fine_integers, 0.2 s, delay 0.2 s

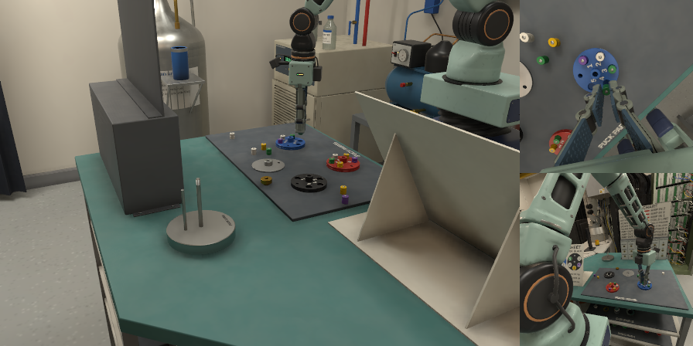R 433 -209 66, 0 -1 -100, -63 -78 1, 13. Base. Camera 1083 847 470, -40 -82 -41, -90 44 0
43338,-20897,6644,29557,-10425,30,1269,0,0,0

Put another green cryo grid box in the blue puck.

43277,-20970,4800,29562,-10408,30,702,-5,-6,0
